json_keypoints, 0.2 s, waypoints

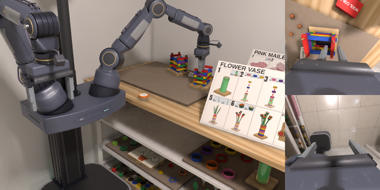R 428 -318 1089, 0 0 -100, 0 -100 0, 110. L 321 644 955, 1 1 -100, 25 -97 0, 32. Base. Camera 1147 -650 1426, -65 65 -39, 70 71 0
{"right": {"points": [428.0, -317.6, 1208.8, 427.8, -252.7, 1088.7, 427.8, -382.7, 1088.9]}, "left": {"points": [319.9, 643.2, 1074.7, 327.2, 618.6, 954.6, 313.9, 669.2, 954.8]}, "base": [0.0, 0.0, 0.000]}

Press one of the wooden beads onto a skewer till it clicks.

{"right": {"points": [428.1, -317.4, 1208.8, 428.0, -252.5, 1088.8, 428.0, -382.5, 1088.8]}, "left": {"points": [311.1, 640.1, 1091.6, 318.5, 615.5, 971.5, 304.7, 666.0, 971.7]}}
